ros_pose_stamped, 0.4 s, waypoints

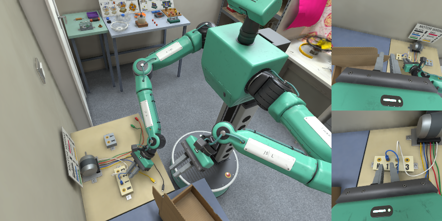R 677 154 83, 73 17 -66, 19 -98 -4, 17. L 557 341 382, 77 0 -64, 1 -100 1, 17. Base. Camera 750 586 1034, -32 -58 -75, -90 43 5
right_pose: {position: {x: 0.6772, y: 0.1537, z: 0.0833}, orientation: {x: -0.908, y: -0.081, z: -0.407, w: 0.059}}
right_gripper: {position: 0.0169}
left_pose: {position: {x: 0.5573, y: 0.3412, z: 0.3824}, orientation: {x: 0.905, y: 0.007, z: 0.426, w: 0.001}}
left_gripper: {position: 0.0169}
base: {forward: 0.0000, left: 0.0000, turn_left: 0.000}

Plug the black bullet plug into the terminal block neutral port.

right_pose: {position: {x: 0.6478, y: 0.1627, z: 0.0965}, orientation: {x: -0.925, y: 0.116, z: -0.341, w: 0.124}}
left_pose: {position: {x: 0.5577, y: 0.3418, z: 0.3820}, orientation: {x: 0.905, y: 0.007, z: 0.426, w: 0.001}}
base: {forward: 0.0001, left: 0.0000, turn_left: 0.000}
